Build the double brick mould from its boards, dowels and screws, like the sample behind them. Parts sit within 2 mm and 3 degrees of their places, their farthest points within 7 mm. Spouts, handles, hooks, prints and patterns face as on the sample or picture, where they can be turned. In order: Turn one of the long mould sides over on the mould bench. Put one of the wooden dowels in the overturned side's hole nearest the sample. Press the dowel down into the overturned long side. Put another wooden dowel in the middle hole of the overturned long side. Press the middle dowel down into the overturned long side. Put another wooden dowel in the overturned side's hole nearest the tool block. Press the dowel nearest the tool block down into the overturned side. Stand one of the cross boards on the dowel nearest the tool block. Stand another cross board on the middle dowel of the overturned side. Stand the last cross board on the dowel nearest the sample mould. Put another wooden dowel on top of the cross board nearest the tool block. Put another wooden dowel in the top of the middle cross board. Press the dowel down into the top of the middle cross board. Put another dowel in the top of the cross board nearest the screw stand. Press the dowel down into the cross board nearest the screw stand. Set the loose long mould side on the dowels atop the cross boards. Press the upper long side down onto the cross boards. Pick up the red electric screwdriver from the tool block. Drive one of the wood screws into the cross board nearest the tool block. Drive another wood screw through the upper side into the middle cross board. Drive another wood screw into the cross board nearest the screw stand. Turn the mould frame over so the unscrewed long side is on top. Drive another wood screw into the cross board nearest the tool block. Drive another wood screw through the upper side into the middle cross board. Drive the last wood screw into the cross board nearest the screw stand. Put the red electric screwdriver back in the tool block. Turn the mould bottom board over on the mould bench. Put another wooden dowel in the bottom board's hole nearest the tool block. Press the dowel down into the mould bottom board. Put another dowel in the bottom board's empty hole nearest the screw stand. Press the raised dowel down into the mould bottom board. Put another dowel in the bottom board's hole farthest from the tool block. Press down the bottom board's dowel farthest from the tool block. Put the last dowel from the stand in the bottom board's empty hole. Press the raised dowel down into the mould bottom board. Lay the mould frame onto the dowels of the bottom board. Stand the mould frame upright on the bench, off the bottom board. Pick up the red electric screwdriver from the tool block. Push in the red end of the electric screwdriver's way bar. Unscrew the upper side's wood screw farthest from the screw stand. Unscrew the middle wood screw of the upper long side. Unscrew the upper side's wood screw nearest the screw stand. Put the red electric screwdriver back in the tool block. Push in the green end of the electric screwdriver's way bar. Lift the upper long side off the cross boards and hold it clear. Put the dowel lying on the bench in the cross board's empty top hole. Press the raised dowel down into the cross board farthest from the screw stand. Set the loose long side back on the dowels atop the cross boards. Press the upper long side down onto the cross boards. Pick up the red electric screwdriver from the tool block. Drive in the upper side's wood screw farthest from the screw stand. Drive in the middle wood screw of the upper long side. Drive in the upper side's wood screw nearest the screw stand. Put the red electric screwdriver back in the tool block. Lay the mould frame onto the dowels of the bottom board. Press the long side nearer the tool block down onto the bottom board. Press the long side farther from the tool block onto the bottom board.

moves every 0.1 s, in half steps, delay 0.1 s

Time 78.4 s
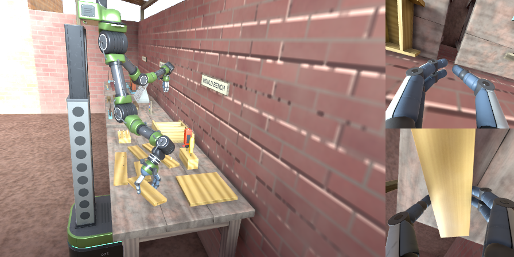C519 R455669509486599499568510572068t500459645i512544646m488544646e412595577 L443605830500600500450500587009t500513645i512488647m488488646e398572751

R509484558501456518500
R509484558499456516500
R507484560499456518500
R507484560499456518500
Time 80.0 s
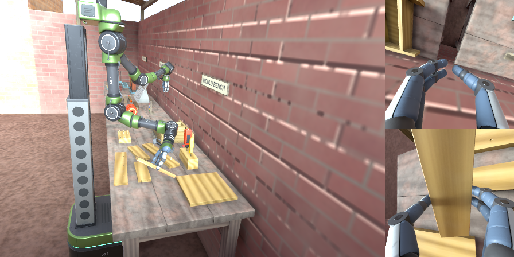C519 R461659550462582457462528588068t500459645i512544646m488544646e392600596 L443605830500600500450500587009t500513645i512488647m488488646e398572751

R507486560489460519500
R507486560487460519500
R505486560487460519500
R505486560485458519500
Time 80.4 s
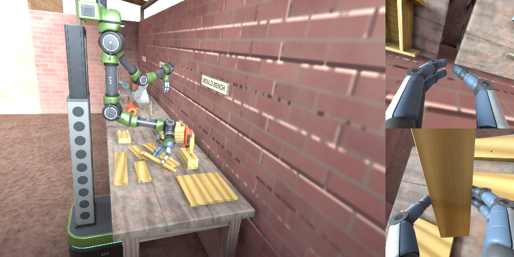C519 R463656562466573440436529571068t500459645i512544646m488544646e388599596 L443605830500600500450501587009t500513645i512488647m488488646e398572751

R505486560485460517500
R508484562483460517500
R506486562483460515500
R505486560481460515500
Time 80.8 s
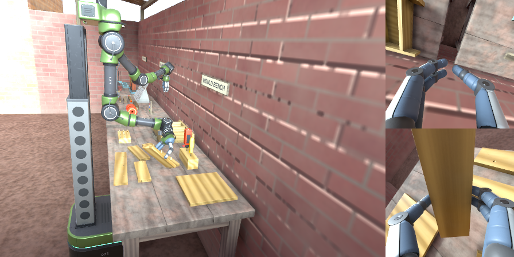C519 R465653571474564427420528553068t500459645i512544646m488544646e386599595 L443605830500600500450501587009t500513645i512488647m488488646e398572751

R505486560481460515500
R505486560481460515500
R505486560479460513500
R505486560479462513500
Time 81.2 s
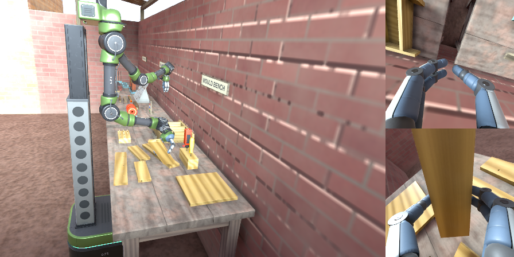C519 R466651583491551414406524525068t500459645i512544646m488544646e385599592 L443605830500600500450501587009t500513645i512488647m488488646e398572751

R505486560477462511500
R505486560477462511500
R505486560475462511500
R505486558475462510500
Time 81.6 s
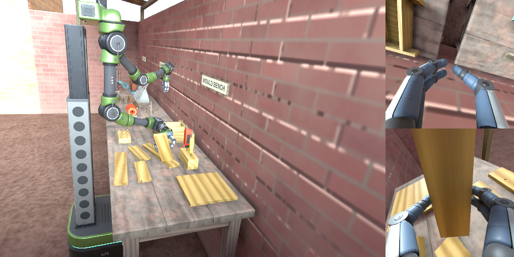C519 R468648593506539408402520502068t500459645i512544646m488544646e385599592 L443605830500600500450501587009t500513645i512488647m488488646e398572751

R505486558474462508500
R503486558474462506500
R503486560472462506500
R505486560472462506500
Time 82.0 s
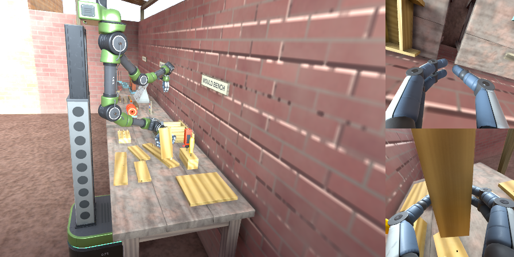C519 R469646603526525407404513477068t500459645i512544646m488544646e386599591 L443605830500600500450501587009t500513645i512488647m488488646e398572751

R505486556474464504500
R502490538482474501500
hold
hold
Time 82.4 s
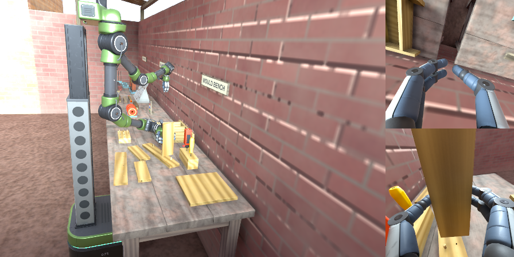C519 R471643612544512411410507457068t500459645i512544646m488544646e387599590 L443605830500600500450501587009t500513645i512488647m488488646e398572751

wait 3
R500498496
hold
R500498494
hold
hold
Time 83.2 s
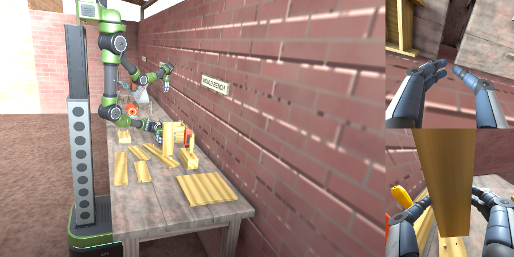C519 R471643612544512411410507456068t500459645i512544646m488544646e387599590 L443605830500600500450501587009t500513645i512488647m488488646e398572751

hold
R501494520490488501500
R504494538482476499500
R505510546478472499500
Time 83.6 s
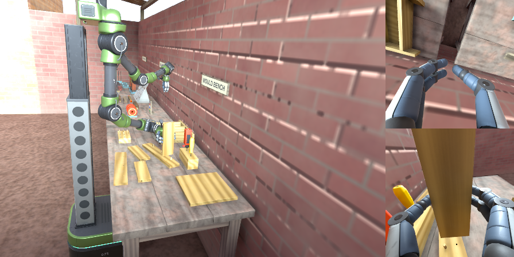C519 R471643614547509412412505453068t500459645i512544646m488544646e387599590 L443605830500600500450501587009t500513645i512488647m488488646e398572751

R502528536482476499500
R501528520488486501500
hold
hold
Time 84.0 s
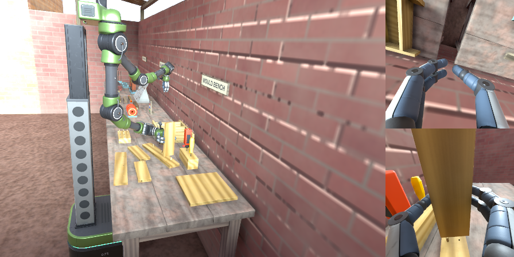C519 R472646620558500419419500442068t500459645i512544646m488544646e389599592 L443605830500600500450501587009t500513645i512488647m488488646e398572751

hold
R498498498
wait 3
R498498500
hold
hold
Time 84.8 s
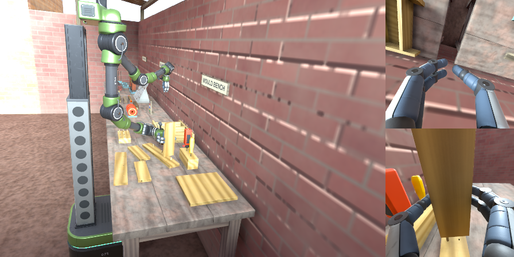C519 R472646620558501419419500442068t500459645i512544646m488544646e389599592 L443605830500600500450501587009t500513645i512488647m488488646e398572751

hold
R502502498500500498500
R502506498
R504510498
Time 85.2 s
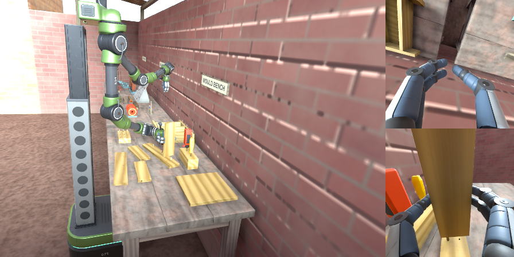C519 R472647621558500419419500442068t500459645i512544646m488544646e389599592 L443605830500600500450501587009t500513645i512488647m488488646e398572751

R504510498500498498500
R502510500
R500512498
R500512498
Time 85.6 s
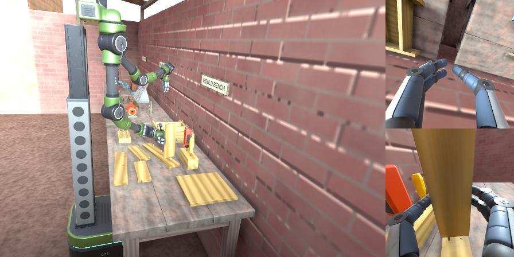C519 R473649621559499419419500441068t500459645i512544646m488544646e390600594 L443605830500600500450501587009t500513645i512488647m488488646e398572751

R500512496
R498512498
R498512498
R498514498
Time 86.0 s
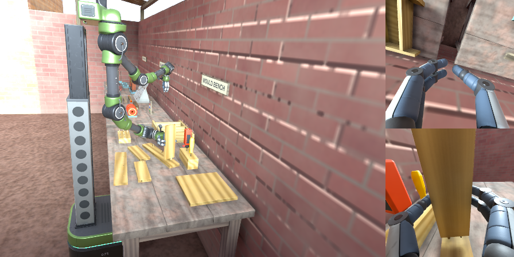C519 R473651621559499419419501441068t500459645i512544646m488544646e390600595 L443605830500600500450501587009t500513645i512488647m488488646e398572751

R500514498
R500516498
R500518498
R498518500
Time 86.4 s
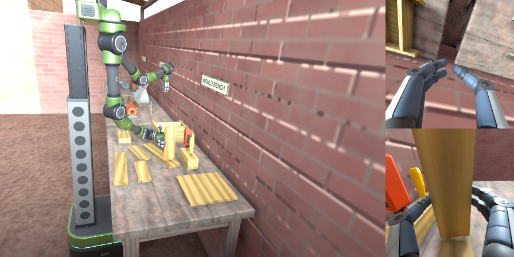C519 R473653620559499419419501441068t500460645i512544646m488544646e391600597 L443605830500600500450501587009t500513645i512488647m488488646e398572751

R498520500
R498520500
R500520498
hold
